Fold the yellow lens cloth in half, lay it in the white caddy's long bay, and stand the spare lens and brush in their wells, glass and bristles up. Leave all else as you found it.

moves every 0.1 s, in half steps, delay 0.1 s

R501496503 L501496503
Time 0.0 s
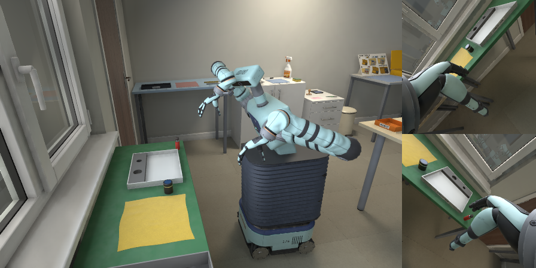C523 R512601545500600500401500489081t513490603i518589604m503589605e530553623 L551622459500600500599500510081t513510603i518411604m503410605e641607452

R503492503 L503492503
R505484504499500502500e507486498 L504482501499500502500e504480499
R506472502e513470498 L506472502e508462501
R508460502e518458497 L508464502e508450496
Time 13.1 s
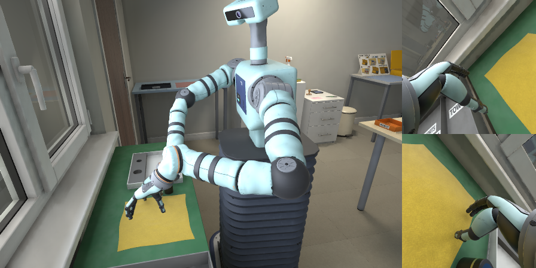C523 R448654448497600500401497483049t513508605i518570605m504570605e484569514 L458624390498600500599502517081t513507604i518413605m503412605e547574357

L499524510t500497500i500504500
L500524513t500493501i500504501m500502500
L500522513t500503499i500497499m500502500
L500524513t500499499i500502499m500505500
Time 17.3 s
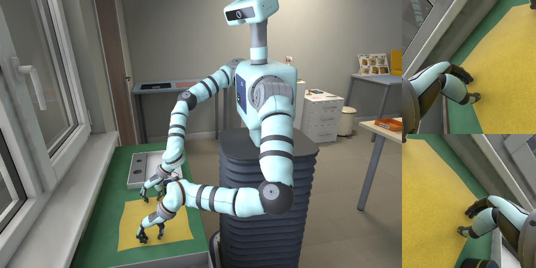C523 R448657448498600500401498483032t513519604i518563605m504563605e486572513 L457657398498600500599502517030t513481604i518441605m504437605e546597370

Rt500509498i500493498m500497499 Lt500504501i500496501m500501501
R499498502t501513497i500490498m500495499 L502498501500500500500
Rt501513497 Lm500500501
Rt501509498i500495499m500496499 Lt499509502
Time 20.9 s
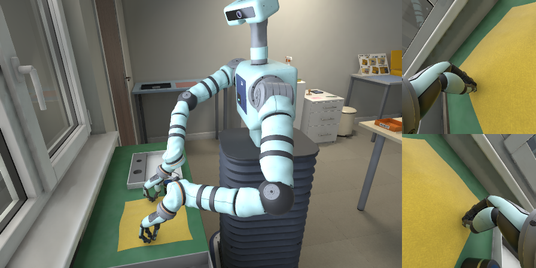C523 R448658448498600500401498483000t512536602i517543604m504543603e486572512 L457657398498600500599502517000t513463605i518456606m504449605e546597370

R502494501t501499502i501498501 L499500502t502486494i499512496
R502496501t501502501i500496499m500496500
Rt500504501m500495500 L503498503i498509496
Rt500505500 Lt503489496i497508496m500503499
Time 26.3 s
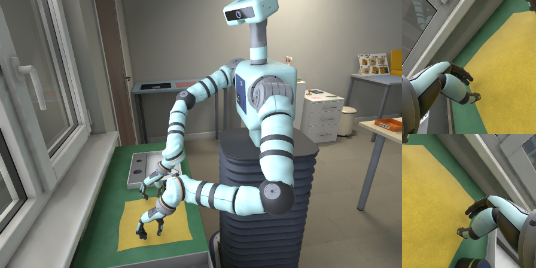C523 R448654448497600500401497483036t512515604i518564605m504564605e484572516 L457653398497600500599503517031t512482605i518438605m503439605e546596369

R503502503 L501502503t500507500i500493500m500493500
Ri500504500m500504500
hold
hold
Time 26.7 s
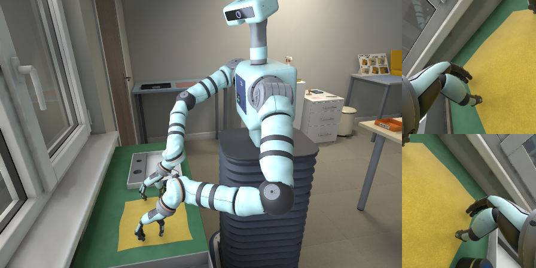C523 R448655448497600500401497483048t512509604i518569605m503569605e485573516 L457655398497600500599503517046t512489605i518431606m503431605e546596370

hold
R501498503
R501506503
R502510501
R502504501
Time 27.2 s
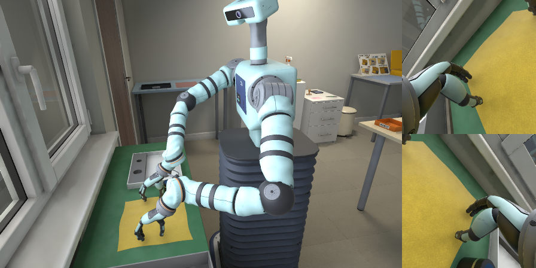C523 R448656448498600500401498483049t512508604i518570605m503570605e485574516 L457655398497600500599503517048t512491605i518430605m503430605e546596370

R501500503
hold
R503500503
hold
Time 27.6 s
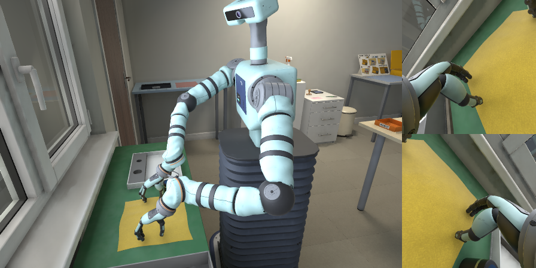C523 R448657448497600500401497483049t512508604i518570605m503570605e486575515 L457655398497600500599503517048t512491605i518430605m503430605e546596370

R501498503t501503500i500498500m500498500
R501498503t501505500m500499500
R501500503t500503500m500498500
Rm500499500
Rt501508500i500496500m500498500
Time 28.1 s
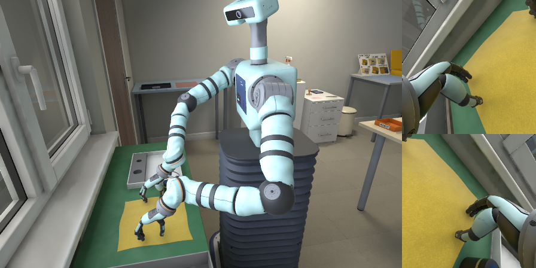C523 R448657448498600500401498483047t512509604i518568605m503569605e486575515 L457654398497600500599503517048t512491605i518430605m503430605e546596370

Rt500501500i500499500m500499500
Rt501507500i500497500m500498500
Rt500501500i500499500m500498500
Rt501505500i500497500m500499500
Rt501511499i500494499m500497499
Rt500506500i500498500m500497500
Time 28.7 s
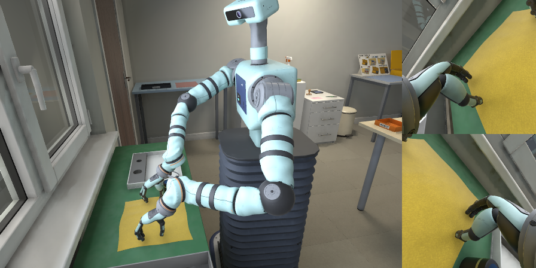C523 R448657448498600500401498483043t512509604i518564605m504566605e486575515 L457654398497600500599503517048t512491605i518430605m503430605e546596370

Rt500502500i500499500m500499500
Rt501505500i500497500m500498500
Rt500502500i500501500m500499500
Rt500504500i500498500
Rt501510499i500496499m500497500
Rt500506500i500499500
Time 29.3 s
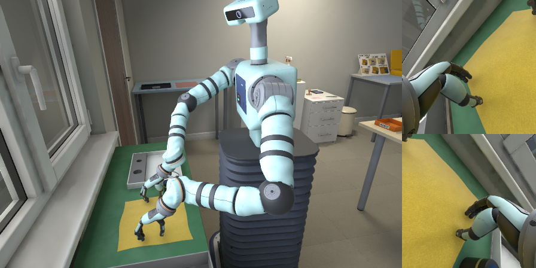C523 R448657448498600500401498483037t512512604i518561605m504563605e486575515 L457654398497600500599503517048t512491605i518430605m503430605e546596370

Rt500502500m500501500
R499502502t500505500i500498500m500499500
Rt500503500i500501500
R501500503i500499500m500499500
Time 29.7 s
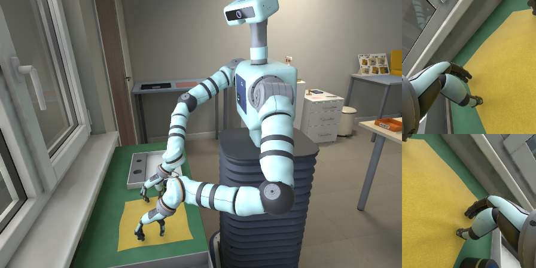C523 R448657448498600500401498483034t512514604i518559605m504562605e486575515 L457654398497600500599503517048t512491605i518430605m503430605e546596370

Rt501509499i500496500m500498500
Rt501510498i500495499m500498499
Rt501514497i500493498m500496499
Rt501514497i500494498m500496499
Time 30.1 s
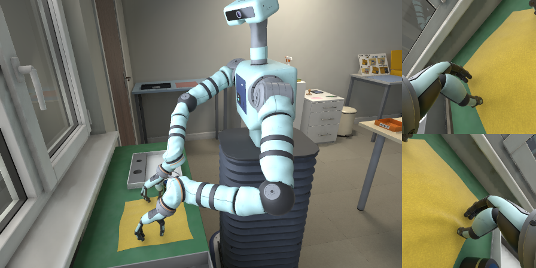C523 R448657448498600500401498483026t513518604i518555605m504559604e486575515 L457654398497600500599503517048t512491605i518430605m503430605e546596370

Rt501511498i500495499m500496500
R501498503t500494502i500505502m500502501
R501500503t500497502i500503502m500501501
Rt500502500i500499500m500498500
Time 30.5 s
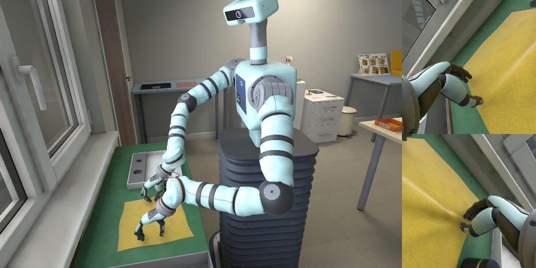C523 R448658448497600500401497483015t513527603i518553604m504557604e486575515 L457654398497600500599503517048t512491605i518430605m503430605e546596370

Rt500502500i500498500m500498500
Rt500502500i500497500m500497500
Rt500505499i500496499
Rt500506499i500495499m500496500
Rt500508498i500494498m500496499
